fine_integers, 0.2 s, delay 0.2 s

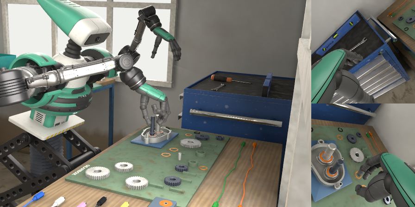R 541 -150 105, 4 2 -100, 79 61 4, 19, tips 15 30 124, 24 64 125, 6 64 125, -10 40 64, -21 39 59. L 379 330 266, 0 0 -100, -100 0 0, 96, tips 15 12 123, 21 -106 124, 4 -106 125, -13 -107 122, -28 -104 102. Base. Camera 963 -1169 422, -37 90 -23, 92 39 5
54068,-15011,10468,13669,27946,518,1886,1458,2990,12386,2390,6369,12528,623,6383,12509,-970,3993,6445,-2108,3917,5904,37910,32974,26573,22215,-22212,0,9600,1504,1199,12309,2109,-10566,12423,401,-10620,12530,-1254,-10690,12154,-2815,-10437,10222,0,0,0

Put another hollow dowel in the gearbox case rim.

62171,-18719,7199,13744,28152,211,1935,1461,2967,12389,2391,6427,12529,625,6364,12511,-974,4003,6579,-2111,3912,5981,37933,32972,26564,22213,-22211,-2,9600,1504,1199,12309,2109,-10566,12423,401,-10620,12530,-1254,-10690,12154,-2815,-10437,10222,1,9,2
